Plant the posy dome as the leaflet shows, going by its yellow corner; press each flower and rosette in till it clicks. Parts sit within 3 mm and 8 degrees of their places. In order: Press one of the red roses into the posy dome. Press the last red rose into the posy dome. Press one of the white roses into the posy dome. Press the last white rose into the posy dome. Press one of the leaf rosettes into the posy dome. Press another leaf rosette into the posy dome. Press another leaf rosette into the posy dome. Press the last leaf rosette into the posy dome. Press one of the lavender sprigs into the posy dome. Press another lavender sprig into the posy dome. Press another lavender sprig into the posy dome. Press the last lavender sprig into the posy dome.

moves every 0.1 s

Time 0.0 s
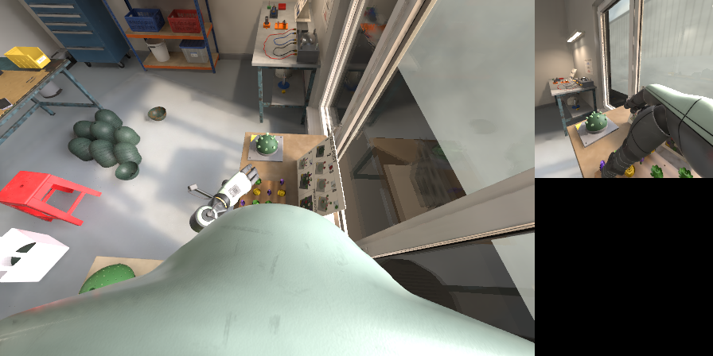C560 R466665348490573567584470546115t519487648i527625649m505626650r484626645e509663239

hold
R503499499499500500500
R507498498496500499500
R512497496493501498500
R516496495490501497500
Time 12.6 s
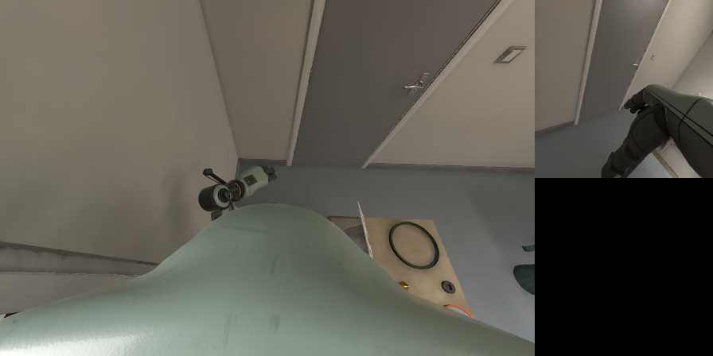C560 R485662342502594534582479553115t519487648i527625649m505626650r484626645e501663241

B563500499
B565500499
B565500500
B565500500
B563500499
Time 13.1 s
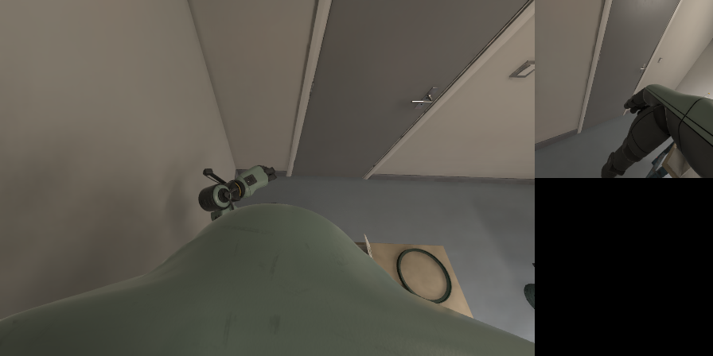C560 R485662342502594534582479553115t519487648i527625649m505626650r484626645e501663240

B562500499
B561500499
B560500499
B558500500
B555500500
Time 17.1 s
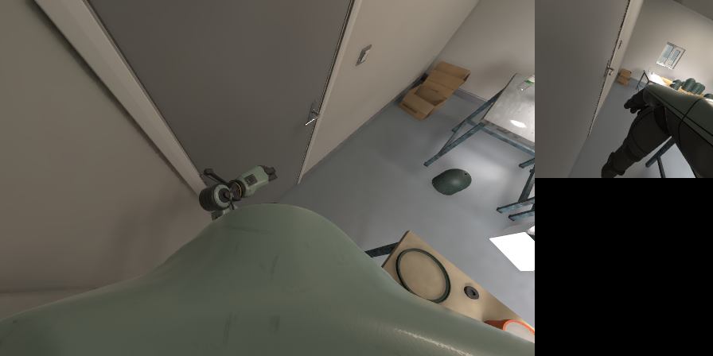C560 R485662342502594534582479553115t519487648i527625649m505626650r484626645e501663241

R501500500 B546497432
B546497433
B546497434
B545497435
B543497436
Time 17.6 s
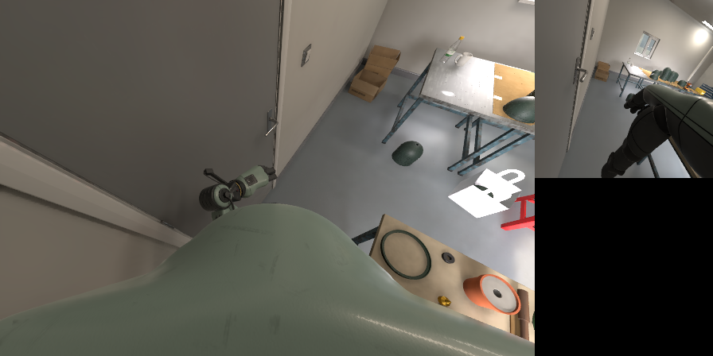C560 R485662342502594534582479553115t519487648i527625649m505626650r484626645e501663241

B542497438
B541497441
B539497444
B537497447
B535497451
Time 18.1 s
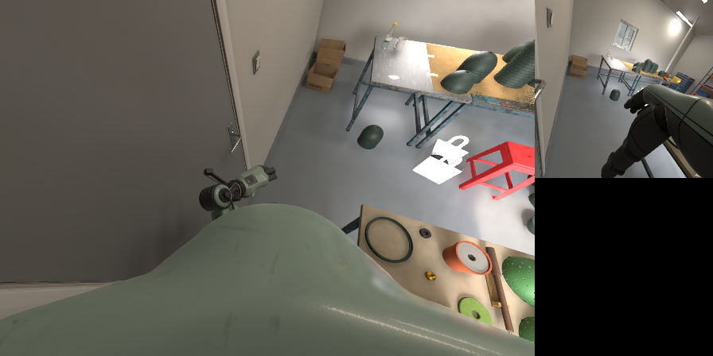C560 R485662342502594534582479553115t519487648i527625649m505626650r484626645e501663242

B532498455
B530498458
B527498461
B525498466
B522498471
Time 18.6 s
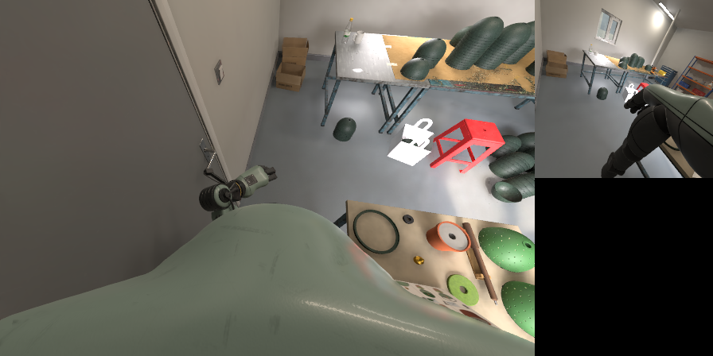C560 R485662342502594534582479553115t519487648i527625649m505626650r484626645e501663242

R499500499 B519499475
B515499481
B512499483
R499499499 B509499487
B506499491
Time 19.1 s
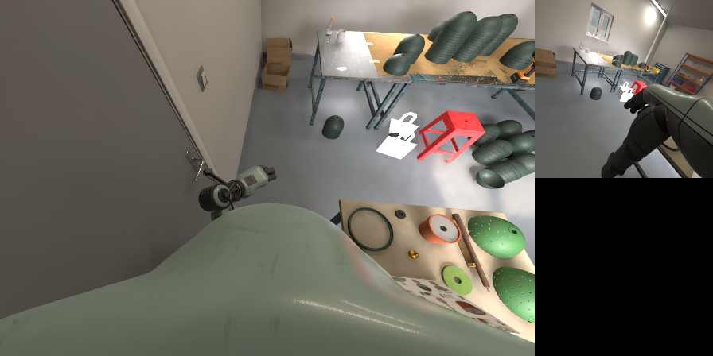C560 R485662342502594534582479553115t519487648i527625649m505626650r484626645e501663244

B503499495
B503499497
B507499498
B514499499
B521499502
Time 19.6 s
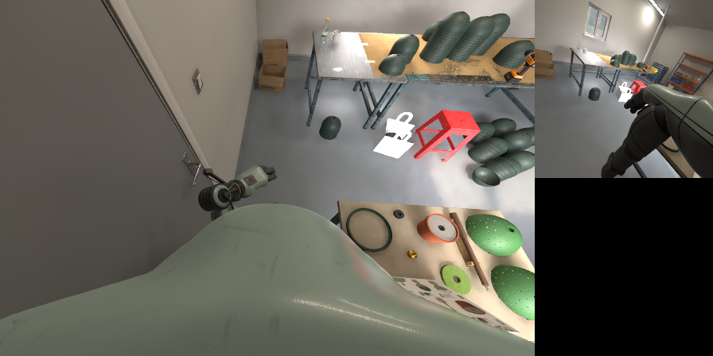C560 R485661342502594534582479552115t519487648i527625649m505626650r484626645e501663244

B527499506
B533500509
B538500510
B544500509
B548501509
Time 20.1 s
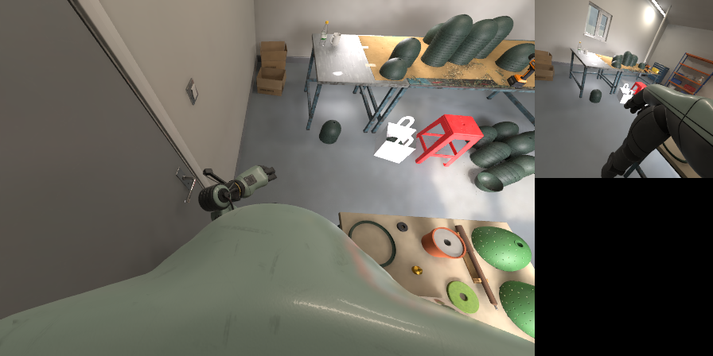C560 R485661342502594534582479553115t519487648i527625649m505626650r484626645e501663242

B552501509
B556501507
B559502506
B560502506
B562502503
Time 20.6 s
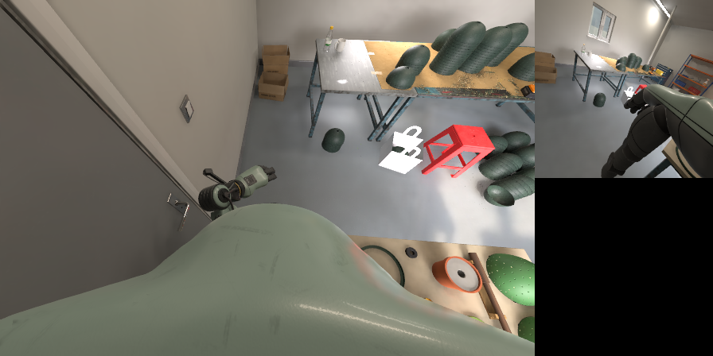C560 R485662342502594534582479553115t519487648i527625649m505626650r484626645e501663241

B563502502
B563502501
B561502499
B560501498
B558501497
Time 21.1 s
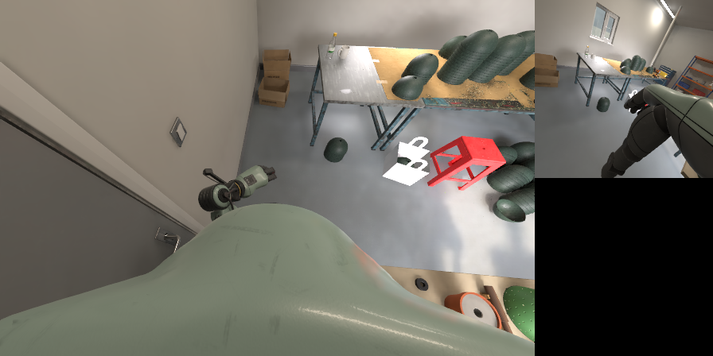C560 R485662342502594534582479553115t519487648i527625649m505626650r484626645e501663241

B555501498
B551501498
B547501498
B543501498
B537501498
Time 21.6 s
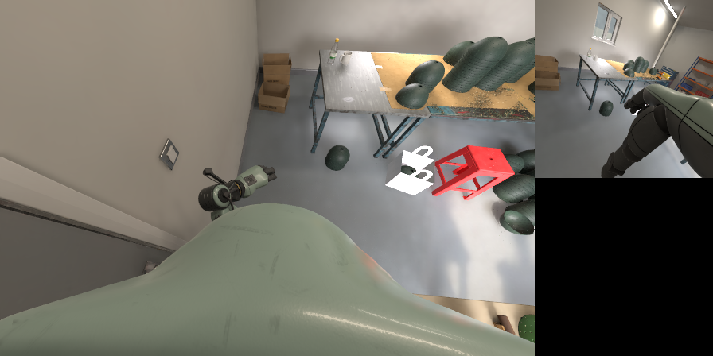C561 R485662342502594534582479553115t519487648i527625649m505626650r484626645e501663242

B531501498
B525501498
B519501497
B513501498
B506501499
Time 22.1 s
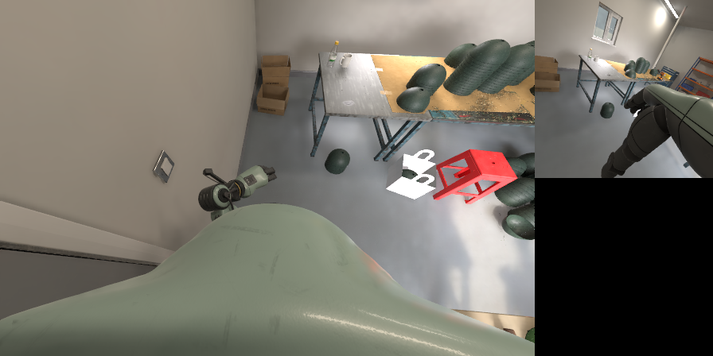C561 R485662342502594534582479553115t519487648i527625649m505626650r484626645e501663243

hold
hold
hold
hold
hold
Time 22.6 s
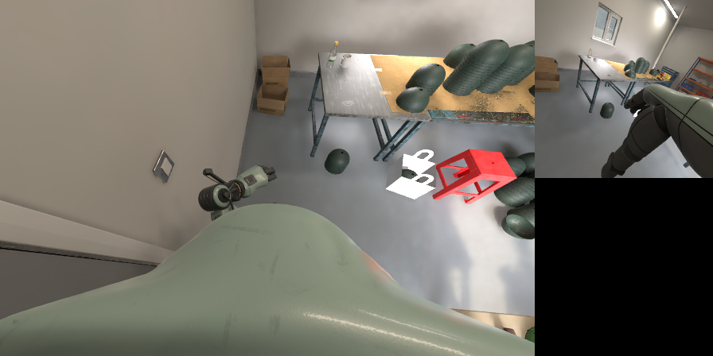C560 R485662342502594534582479553115t519487648i527625649m505626650r484626645e501663244

hold
hold
B500500500
B501500498
B504500494
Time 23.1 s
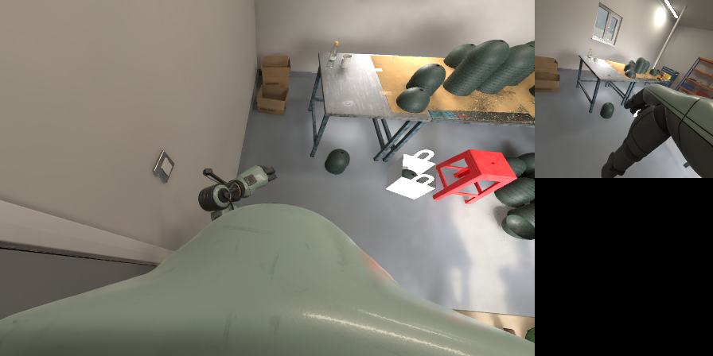C560 R485661342502594534582479553115t519487648i527625649m505626650r484626645e501663244

B507500489
B511500482
B515500476
B518499471
R501500501 B521499466
